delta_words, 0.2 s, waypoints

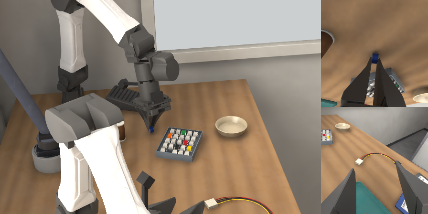R 14 732 825, 67 23 71, 73 -35 -58, 75. L -74 833 1278, 13 97 -22, 86 0 51, 11. Camera 859, -3 52 85, 100 5 0

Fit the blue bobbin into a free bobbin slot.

L right 10 up 40 near 20 cw 11 close 3
